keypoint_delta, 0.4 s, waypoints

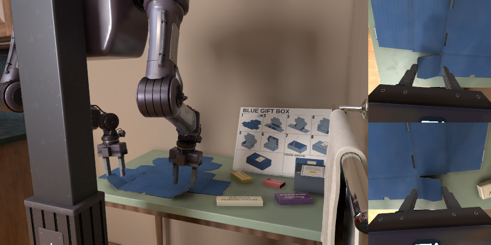R -11 396 1022, -8 100 4, 91 9 -41, 57. L -286 396 1147, 8 100 -4, 91 -9 -41, 58. Base. Camera 1226, -1 17 99, 100 3 0

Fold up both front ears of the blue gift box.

R488472505473483511461504516 L511472493526483488538504484 B500500500
